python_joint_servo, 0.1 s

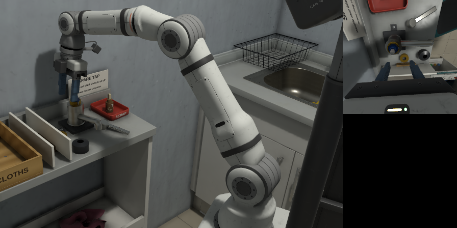R joints 9 33 70 8 76 -82, 681 -67 135, 4 13 -99, -95 32 0, 54. Torso joints 370. Camera -69 909 724, 33 -82 -47, -91 -41 7
arm.servo_j([0.155, 0.577, 1.225, 0.138, 1.318, -1.428])
arm.gripper.move(0.054)
torso.move(0.370)

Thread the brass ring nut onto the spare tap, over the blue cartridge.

arm.servo_j([0.070, 0.602, 1.288, 0.019, 1.253, -1.322])
